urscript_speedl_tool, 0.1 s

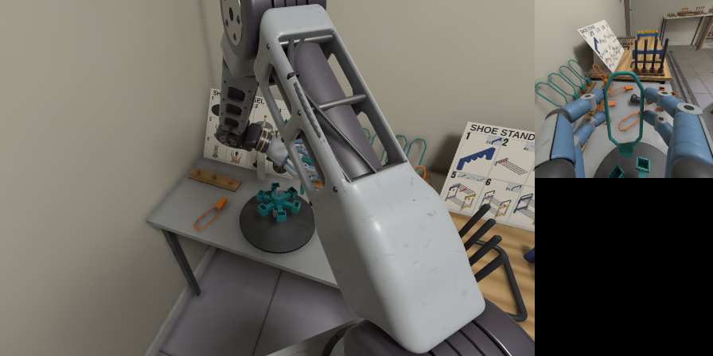R 139 471 546, 92 39 -11, -15 7 -99, 54, tips 18 -35 147, 18 35 147, -18 36 146, -18 -34 147. Base. Head -19 44. Camera 698, 0 69 72, 100 0 0

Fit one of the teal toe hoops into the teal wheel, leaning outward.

speedl(in_tool([-0.023, 0.088, -0.014, -0.53, -0.07, 0.02]), a=5)
rq_move(176)
set_thumb([0.000, 0.000, 0.000])
set_index([0.000, 0.000, 0.000])
set_middle([0.000, 0.000, 0.000])
set_ring([0.000, 0.000, 0.000])
set_base([0.000, 0.000, 0.00])
set_head([0.00, 0.00])
